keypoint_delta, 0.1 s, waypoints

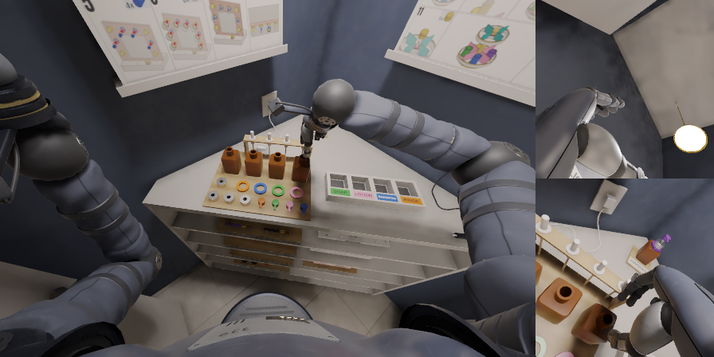R 111 364 409, 0 100 0, 12 0 99, 40, tips 14 19 124, 23 74 125, 6 75 125, -10 40 66, -21 39 60. L -232 -42 208, 62 -70 35, 67 71 23, 96, tips 15 12 123, 21 -106 124, 4 -106 125, -13 -107 122, -28 -104 102. Camera 1393, 0 78 62, 100 0 0

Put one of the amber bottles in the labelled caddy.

R499512500501501504501501495t500500500i500500500m500500500r500500500l501500500 L499500499
